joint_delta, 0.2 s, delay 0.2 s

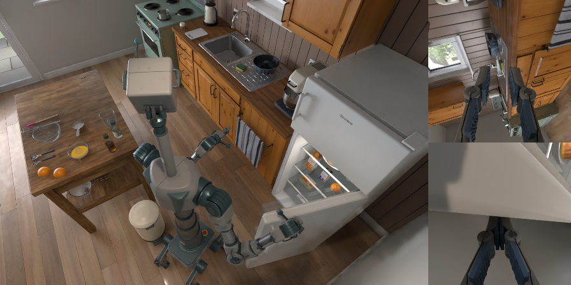R joints -13 22 62 127 49 -96 71, 290 -581 1040, 65 -14 -75, 73 -13 66, 0. L joints 12 -5 -25 119 -26 -61 100, 561 67 1103, 97 -3 -26, -25 20 -95, 24. Torso joints 474. Base. Camera -381 -519 2358, 50 37 -78, 59 -81 -1

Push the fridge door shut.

R560459339560380524590501 B500500500
